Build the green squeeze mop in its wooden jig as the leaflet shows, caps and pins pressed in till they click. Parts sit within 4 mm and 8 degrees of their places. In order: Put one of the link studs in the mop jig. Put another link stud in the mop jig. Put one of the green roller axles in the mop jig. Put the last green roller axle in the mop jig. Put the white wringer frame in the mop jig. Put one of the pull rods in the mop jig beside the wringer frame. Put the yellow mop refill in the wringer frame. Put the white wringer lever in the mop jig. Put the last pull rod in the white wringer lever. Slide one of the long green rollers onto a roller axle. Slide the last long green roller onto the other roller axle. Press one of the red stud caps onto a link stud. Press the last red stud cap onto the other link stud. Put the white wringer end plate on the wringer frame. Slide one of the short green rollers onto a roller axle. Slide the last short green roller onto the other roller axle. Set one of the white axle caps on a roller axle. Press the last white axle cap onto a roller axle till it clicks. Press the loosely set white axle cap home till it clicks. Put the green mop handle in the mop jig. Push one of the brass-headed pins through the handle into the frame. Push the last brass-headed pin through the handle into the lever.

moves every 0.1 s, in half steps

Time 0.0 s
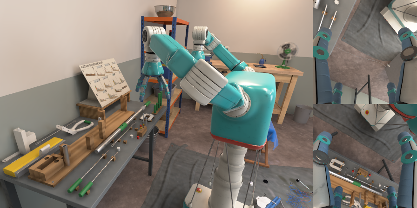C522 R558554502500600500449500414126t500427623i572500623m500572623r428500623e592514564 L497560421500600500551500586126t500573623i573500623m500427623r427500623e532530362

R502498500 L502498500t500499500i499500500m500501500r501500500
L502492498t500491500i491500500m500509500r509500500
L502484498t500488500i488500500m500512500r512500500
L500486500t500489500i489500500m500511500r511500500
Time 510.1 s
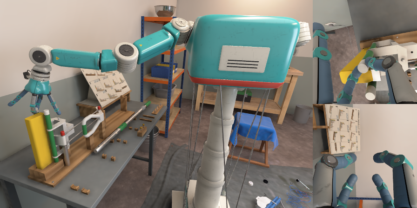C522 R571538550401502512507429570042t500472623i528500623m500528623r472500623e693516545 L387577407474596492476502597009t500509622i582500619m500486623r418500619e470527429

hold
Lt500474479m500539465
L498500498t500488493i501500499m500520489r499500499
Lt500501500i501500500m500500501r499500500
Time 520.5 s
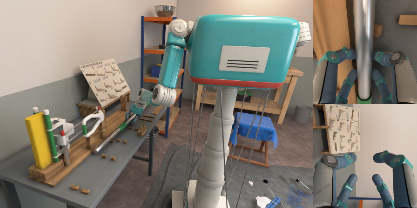C522 R571538550401502512507429570042t500472623i528500623m500528623r472500623e693516545 L463642518455589512582535546035t500523623i525500623m500474623r477500623e511571447

Lt500472484i462500475m500538475r537500475
Lt500474484i464500476r535500476
Lm500535477
Lt500480489i471500484m500529484r528500484
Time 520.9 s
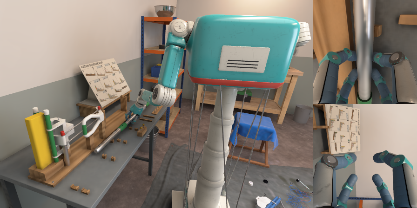C522 R571538550401502512507429570042t500472623i528500623m500528623r472500623e693516545 L463642518456589512582535546031t500521622i523500622m500477622r479500622e511571447

Lt500482491i474500486m500526486r525500486
hold
hold
hold
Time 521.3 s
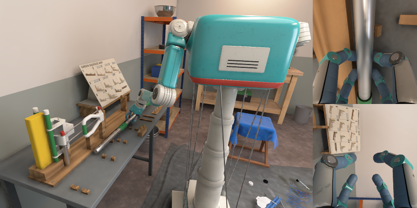C522 R571538550401502512507429570042t500472623i528500623m500528623r472500623e693516545 L463642518455589512582535546031t500521623i523500622m500477622r479500622e511571447

L500494498
hold
L498496498
hold
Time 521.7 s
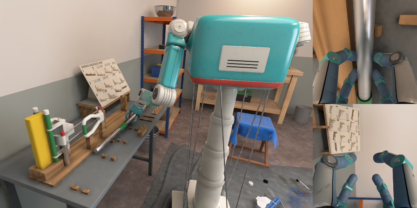C522 R571538550401502512507429570042t500472623i528500623m500528623r472500623e693516545 L463642518456589512582535546031t500522623i523500622m500477622r479500622e511571447

hold
L500474498
L502446498
L506424501500500498500
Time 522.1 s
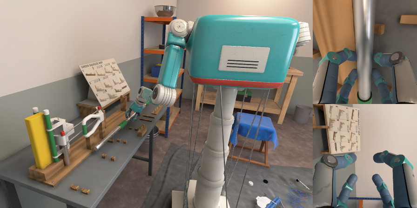C522 R571538550401502512507429570042t500472623i528500623m500528623r472500623e693516545 L463636519456589512582535546031t500522623i523500622m500477622r479500622e511570445

L511410504t500480489i472500485m500528485r527500484e487494495
L520404514501500496500t500478487i469500482m500531482r530500481e482500507
L530404524499500494500t500475485i466500479m500534479r533500478e485508524
L534406535499500494500t500474484i465500477m500535477r534500476e486518544
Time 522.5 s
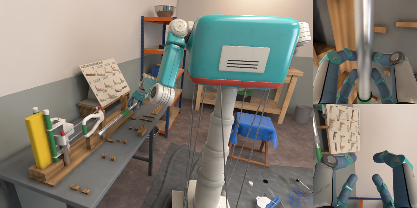C522 R571538550401502512507429570042t500472623i528500623m500528623r472500623e693516545 L468617522458590512583532546031t500521622i523500622m500477622r479500622e509570445

L535410543499500496500e481524561
L534426557499500494500
L531442575499500494500
L526464588499500494500
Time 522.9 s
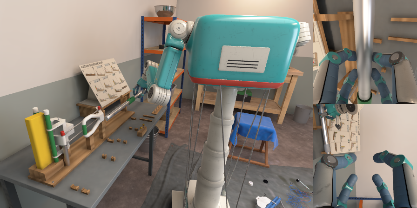C522 R571538550401502512507429570042t500472623i528500623m500528623r472500623e693516545 L475601535462592512584529546031t500521622i523500622m500477622r479500622e505575460

L519482597499500494500
L506490601499500494500e481506623
L490492600499500494500e476496618
L472492595499500494500e475488611
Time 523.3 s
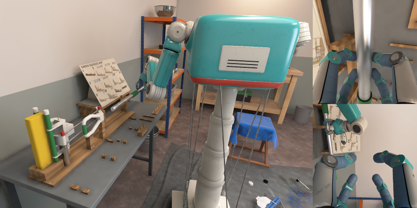C522 R571538550401502512507429570042t500472623i528500623m500528623r472500623e693515545 L477599557466594510585526545031t500521622i523500622m500477622r479500622e502577485

L459492590499500494500e475480605
L448492584499500494500e472470597
L439494578
L434496561501500496500
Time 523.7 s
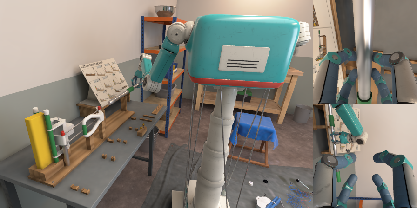C522 R571538550401502512507429570042t500472623i528500623m500528623r472500623e693515545 L466599577470595509586523545031t500521622i523500622m500477622r479500622e496571504

L436500541501500494500
L447506523
L464512510
L477514502500500500500
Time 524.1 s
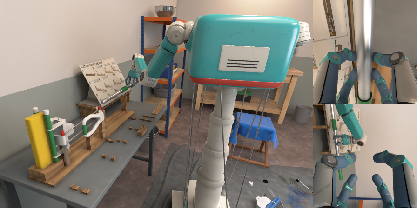C522 R571538550401502512507429570042t500472623i528500623m500528623r472500623e693516545 L454601583473596508587520545031t500521622i523500622m500477622r479500622e491566511

L486510499
L494504499
hold
hold
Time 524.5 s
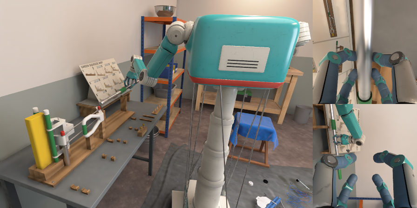C522 R571538550401502512507429570042t500472623i528500623m500528623r472500623e693516545 L452603584473596508587521545031t500521622i523500622m500477622r479500622e490566512

hold
hold
L501496496
hold
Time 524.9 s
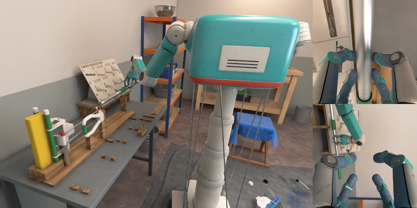C522 R571538550401502512507429570042t500472623i528500623m500528623r472500623e693516545 L452603584473596508587521545031t500521622i523500622m500477622r479500622e490566511

hold
L501506496502500498500
L501518494
L501522492
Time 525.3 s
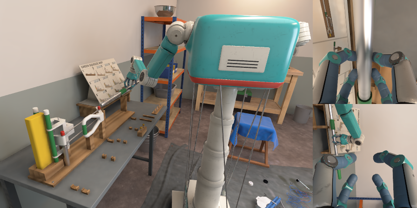C522 R571538550401502512507429570042t500472623i528500623m500528623r472500623e693516545 L453606583474596509587519545031t500521622i523500622m500477622r479500622e491567511

L500520490
L497512485
L493504480
L489500470
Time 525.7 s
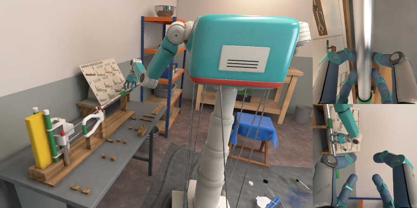C522 R571538550401502512507429570042t500472623i528500623m500528623r472500623e693516545 L452609581474596509587520545031t500521622i523500622m500477622r479500622e491568508

L486498457
L482496442
L479494429e487508447
L476496422502500498500
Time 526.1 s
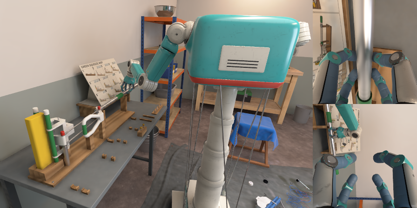C522 R571538550401502512507429570042t500472623i528500623m500528623r472500623e693516545 L448610569474596509587519545031t500521622i523500622m500477622r479500622e490570498

L472496422
L474496422
L476496422
L475500424
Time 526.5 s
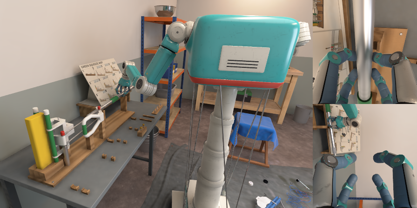C522 R571538550401502512507429570042t500472623i528500623m500528623r472500623e693516545 L443610552475596510587518545031t500521622i523500622m500477622r479500622e489571483

L473504424498500502500
L475506426496500501500
L478506433496500501500e493492458
L483504448
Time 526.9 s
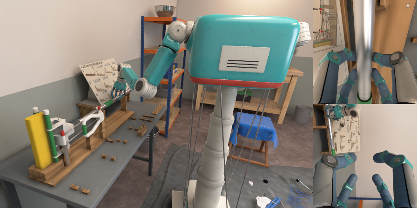C522 R571538550401502512507429570042t500472623i528500623m500528623r472500623e693516545 L437611537474596508587520545031t500521622i523500622m500477622r479500622e488570471

L487500461498500502500
L494498479
hold
hold
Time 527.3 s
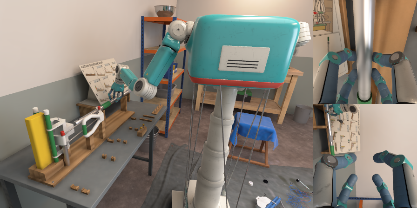C522 R571538550401502512507429570042t500472623i528500623m500528623r472500623e693516545 L435612532473596507587521545031t500521622i523500622m500477622r479500622e488570467

hold
hold
L499498496
L497498493
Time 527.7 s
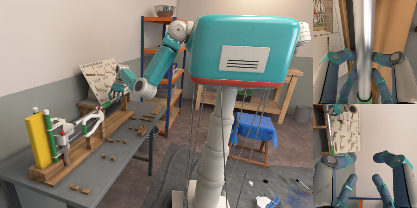C522 R571538550401502512507429570042t500472623i528500623m500528623r472500623e693516545 L435612532473596507587521545031t500521622i523500622m500477622r479500622e488570467

L498498489m501535477r534500477
L498498487m501535478
L496496487m501535478
L496496487m501535478
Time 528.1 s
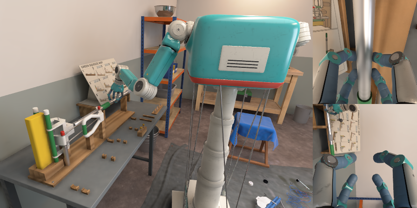C522 R571538550401502512507429570042t500472623i528500623m500528623r472500623e693516545 L435612530474596507587521545031t500521622i523500622m500477622r479500622e489569466

L496498487500502500500m501535478
L496498487m501535478
L496498487m501535478
L498498487m501535478
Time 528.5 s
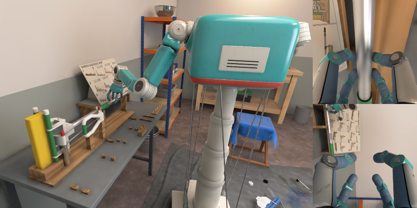C522 R571538550401502512507429570042t500472623i528500623m500528623r472500623e693516545 L434613527474596507587521544031t500521622i523500622m500477622r479500622e489569464

L496498487m501535478
L496496487m501535478
L497496485m501535478
L496496487500500500500m501535478
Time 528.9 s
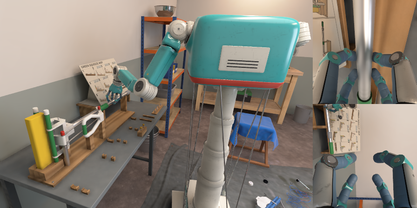C522 R571538550401502512507429570042t500472623i528500623m500528623r472500623e693516545 L433613525474596507587521544031t500521622i523500622m500477622r479500622e489569462

L496496487m502535478
L496496487m502535478
L496496487m502535478
L496496487m502535478
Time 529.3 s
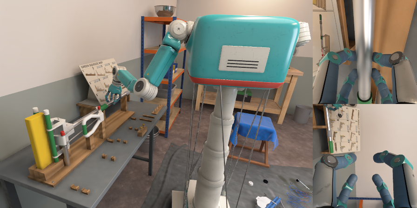C522 R571538550401502512507429570042t500472623i528500623m500528623r472500623e693516545 L433613523474596506587521544031t500521622i523500622m500477622r479500622e489568460

L496496487m502535478
L496496487502500502500m502535478
L496496487501500506500m502535478
L496496487503500507500m502535478
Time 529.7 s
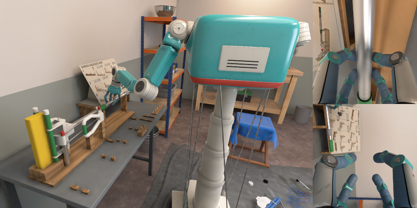C522 R571538550401502512507429570042t500472623i528500623m500528623r472500623e693516545 L432612520471596507587523544031t500521622i523500622m500477622r479500622e490568458

L496498487503500507500m502535478
L496498487502498509500m502535478
L498496487502500509500m502535478
L498496487502500509500m502535478
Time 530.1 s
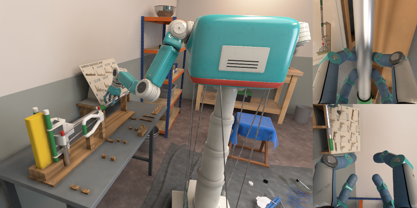C522 R571538550401502512507429570042t500472623i528500623m500528623r472500623e693516545 L431613518466594509585527545031t500521622i523500622m500477622r479500622e492568455

L497498485504500509500m502535478
L497498485504500509500m502535478
L496498487504500511500m502535478
L498498487504500511500m502535478
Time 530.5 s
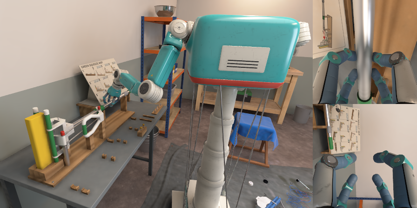C522 R571538550401502512507429570042t500472623i528500623m500528623r472500623e693516545 L430613516459591511583532546031t500521622i523500622m500477622r479500622e496569452

L498498487502500509500m502535478
L498496489501500506500m502535478
Lm502535478
Lm502535478
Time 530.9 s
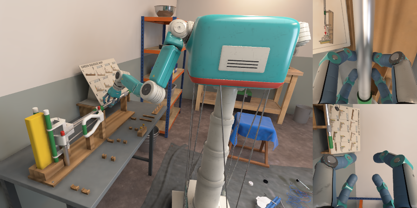C522 R571538550401502512507429570042t500472623i528500623m500528623r472500623e693516545 L430613514455588512582535546031t500521622i523500622m500477622r479500622e498569450

Lm502535478
Lm502535478
Lm502535478
L498498498m502535478
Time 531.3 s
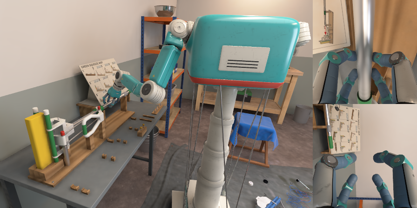C522 R571538550401502512507429570042t500472623i528500623m500528623r472500623e693516545 L430613514455588512582535546031t500521622i523500622m500477622r479500622e498569450

Lm502535478
Lm502535478
Lm502535478
Lm502535478
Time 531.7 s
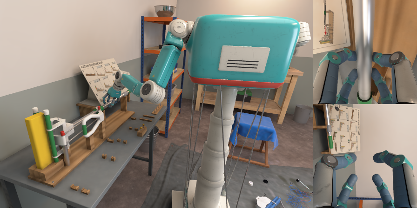C522 R571538550401502512507429570042t500472623i528500623m500528623r472500623e693516545 L429613514455588512582535546031t500521622i523500622m500477622r479500622e498569450

Lm502535478
Lm502535478
L502496498m502535478
Lm502535478
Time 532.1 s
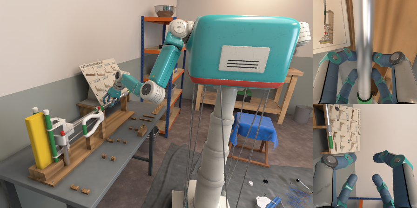C522 R571538550401502512507429570042t500472623i528500623m500528623r472500623e693516545 L430613514455588512582535546031t500521622i523500622m500477622r479500622e498569450

L503498496m502535478
L501500496m502535478
Lm502535478
Lm502535478
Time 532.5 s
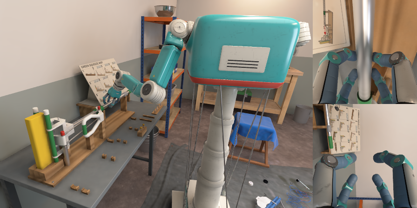C522 R571538550401502512507429570042t500472623i528500623m500528623r472500623e693516545 L430613514455588512582535546031t500521622i523500622m500477622r479500622e498569450

Lm502535478
Lm502535478
Lt500486493i480500491m501520491r519500491
Lt500501500i499500500m500501500r501500500
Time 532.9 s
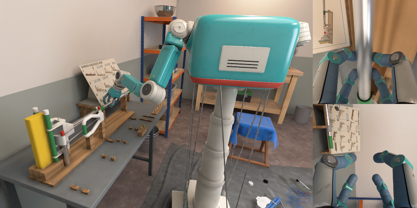C522 R571538550401502512507429570042t500472623i528500623m500528623r472500623e693516545 L430613514455588512582535546031t500521622i523500622m500477622r479500622e498569450

Lt500501500i501500500m500499500r499500500
Lt500502500i502500500m500498500r498500500
Lt500503500i503500500m500497500r497500500
Lt500506500i505500500m500495500r494500500
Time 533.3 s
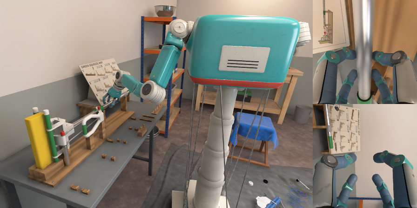C522 R571538550401502512507429570042t500472623i528500623m500528623r472500623e693516545 L430613514455588512582535546038t500524623i527500623m500473623r476500623e498569450

Lt500507500i506500500m500495500r493500500
Li505500500m500495500
Li501500500m500499500
hold
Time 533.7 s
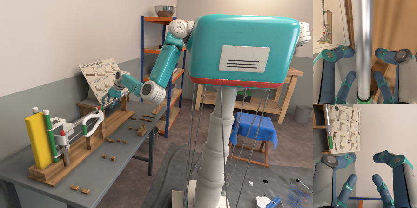C522 R571538550401502512507429570042t500472623i528500623m500528623r472500623e693516545 L430613514455588512582535546049t500531623i532500623m500468623r470500623e498569450

hold
hold
L498476500t500493500i492500500m500508500r507500500
L502452498500498498500t500489500i489500500m500511500r511500500e480492500
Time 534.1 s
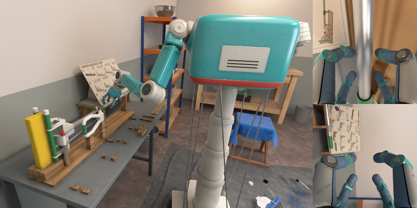C522 R571538550401502512507429570042t500472623i528500623m500528623r472500623e693516545 L430611514455588512582535546046t500530623i530500623m500470623r470500623e498569450

L514440488499500496500t500492500i492500500m500508500r508500500
L531446477498500491500t500495498i491500497m500510497r509500497
L560482460495500483500t500494498i489500496m500511496r510500496
L585522445494500477500t500498500i496500499m500504499r503500499
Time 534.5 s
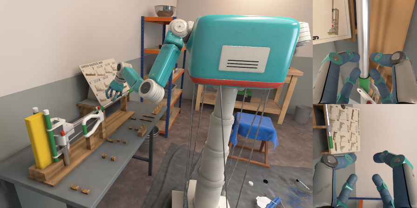C522 R571538550401502512507429570042t500472623i528500623m500528623r472500623e693516545 L437602509461592510584530546025t500520621i518500621m500482621r481500621e498566444

L595540438493500474500t500489496i485500493m500515493r515500494
L595542438491500474500t500501502i504500503m500496503r497500503
L592542440493500474500t500495498i493500497m500508497r507500497
L590540441492500476500t500506503i509500504m500491504r492500504
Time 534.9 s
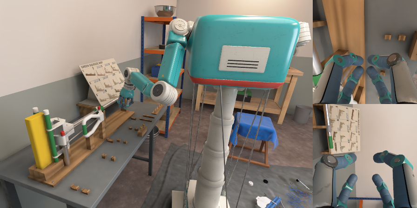C522 R571538550401502512507429570042t500472623i528500623m500528623r472500623e693516545 L459611496479598505588516545015t500516621i513500620m500487621r486500620e513565435

L585536445492500478500t500504502e550488473
L576532451494500479500
L563528459495500481500i504500502
L551522465495500485500m500498501
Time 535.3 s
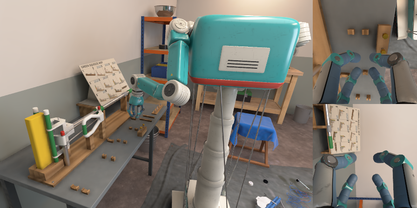C522 R571538550401502512507429570042t500472623i528500623m500528623r472500623e693516545 L476618486495600500589505544025t500520623i519500622m500482622r481500623e524561429

L542518471496500489500
L530512479498500491500
L516506489
L503500494
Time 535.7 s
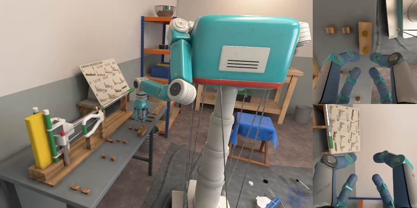C522 R571538550401502512507429570042t500472623i528500623m500528623r472500623e693516545 L484621481501600498590500544026t500520623i520500623m500481623r481500623e529559427

hold
hold
L499522496498500500500
L499548494498500502500
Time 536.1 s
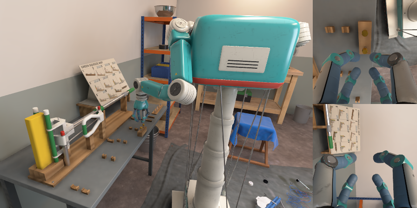C522 R571538550401502512507429570042t500472623i528500623m500528623r472500623e693516545 L483623481501600497590500544026t500520623i520500623m500481623r481500623e529560427

L499558496
L498558498500500502500
L499548496
L499534496
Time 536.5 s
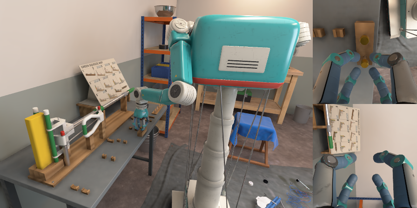C522 R571538550401502512507429570042t500472623i528500623m500528623r472500623e693516545 L483636480500600496590502544026t500520623i520500623m500481623r481500623e530562430

L498516498
hold
hold
hold
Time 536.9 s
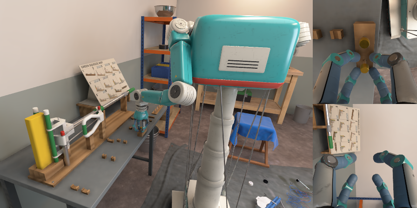C522 R571538550401502512507429570042t500472623i528500623m500528623r472500623e693516545 L484637480500600496590502544025t500519623i520500623m500481623r481500623e530563431

Lt500495500i495500500m500505500r504500500
hold
L498502498i495500500m500505500
Lt500495500i495500500m500505500r504500500
